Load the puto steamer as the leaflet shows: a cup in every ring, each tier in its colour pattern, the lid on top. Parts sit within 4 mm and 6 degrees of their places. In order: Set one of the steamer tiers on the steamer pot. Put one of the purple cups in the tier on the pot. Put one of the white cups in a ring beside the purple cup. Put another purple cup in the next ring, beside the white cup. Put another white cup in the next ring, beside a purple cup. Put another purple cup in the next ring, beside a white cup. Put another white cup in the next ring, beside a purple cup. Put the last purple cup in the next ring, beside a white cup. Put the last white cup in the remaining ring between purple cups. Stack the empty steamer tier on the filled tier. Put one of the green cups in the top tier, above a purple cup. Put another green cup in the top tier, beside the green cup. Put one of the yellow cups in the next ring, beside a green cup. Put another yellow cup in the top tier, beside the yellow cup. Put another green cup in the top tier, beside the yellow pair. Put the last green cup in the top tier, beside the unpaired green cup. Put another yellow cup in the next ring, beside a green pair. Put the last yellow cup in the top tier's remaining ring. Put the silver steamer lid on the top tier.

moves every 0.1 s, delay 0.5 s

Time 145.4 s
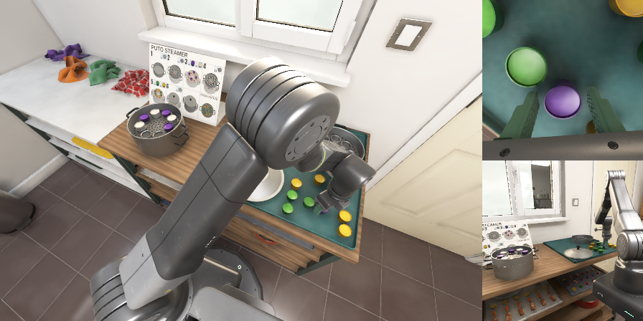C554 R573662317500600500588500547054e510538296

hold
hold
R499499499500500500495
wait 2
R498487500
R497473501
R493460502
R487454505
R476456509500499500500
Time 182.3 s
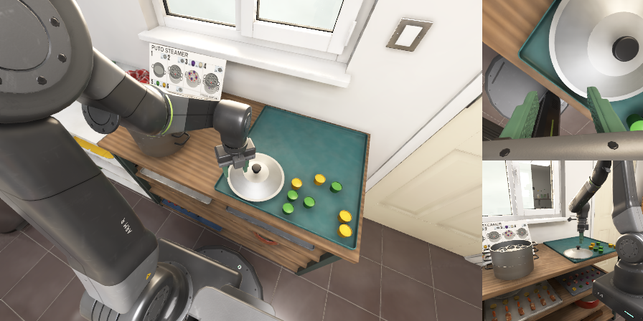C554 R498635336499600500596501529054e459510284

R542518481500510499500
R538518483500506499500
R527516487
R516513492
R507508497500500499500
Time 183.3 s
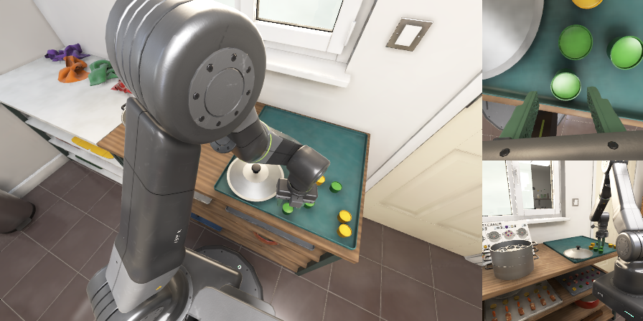C553 R541653316499600501599501484054e489522292

R498499500
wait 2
R499499500
hold
R499501500
R499509500
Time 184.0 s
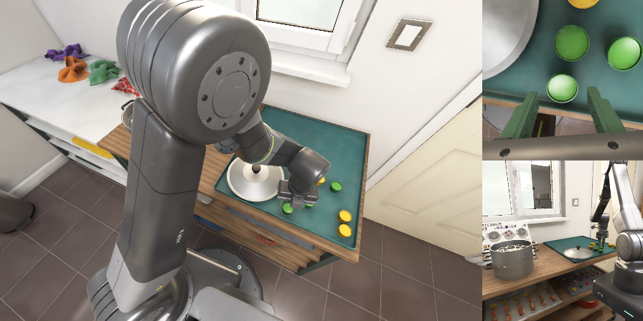C554 R541654316500600501599500484054e490522292

R499517500
R499518500
R499515500
R499508500
hold
R499499499
R499499499500500500480
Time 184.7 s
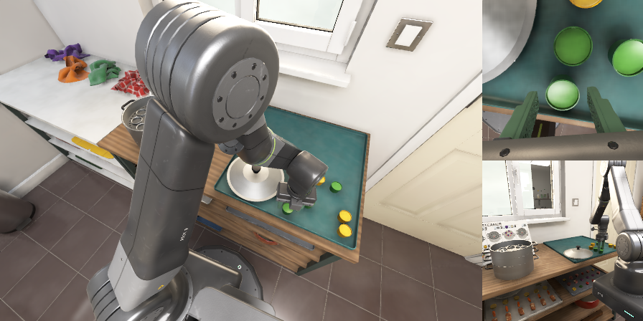C553 R541658316500600500599500484054e492524294

hold
hold
hold
hold
hold
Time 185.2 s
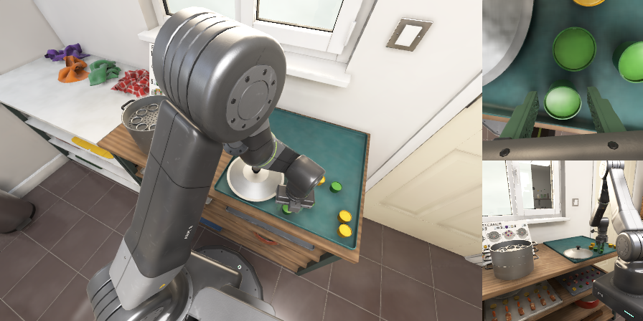C554 R541662316500600500599500484054e494526296

R499499500500500499495
hold
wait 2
R499487499
R497472500
R493459503
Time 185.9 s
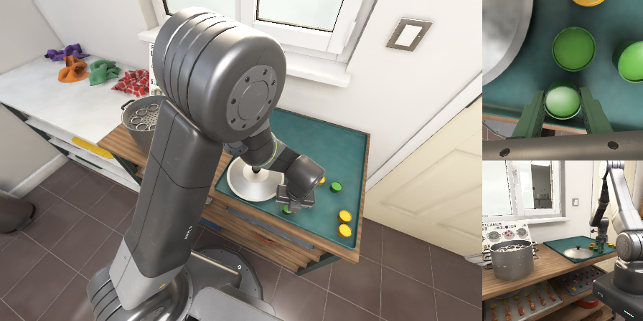C554 R541662316500600500599500484038e494526296

R487453508
R478455515499501501500
R470461520500502501500
R463471525500503500500
R458480528500504500500
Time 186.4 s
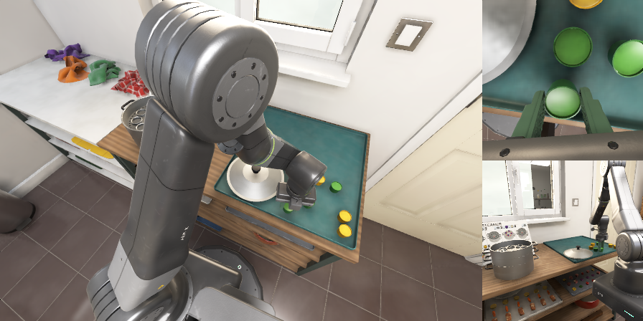C554 R541658316500600500599500484038e490523293

R456486530500504501500
R455489530500503501500
R455491530500503500500
R454492530501504500500
R454492530501504501500
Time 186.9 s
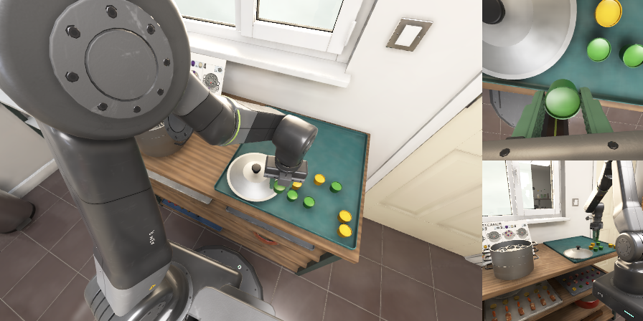C553 R528634326501600500598499481038e472513285

R455491531500504501500
R455491531500504500500
R455491531501503500500
R455491531501503501500
R455492531500504501500
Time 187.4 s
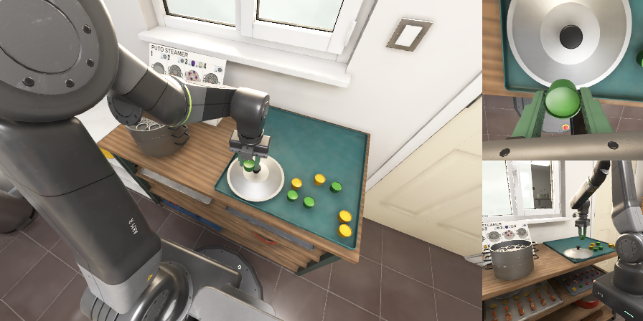C554 R504628342501600500597499474038e460511285

R455492531500504501500
R455491531501504501500
R456491530501504500500
R456492530500503500500
R455491531500503501500
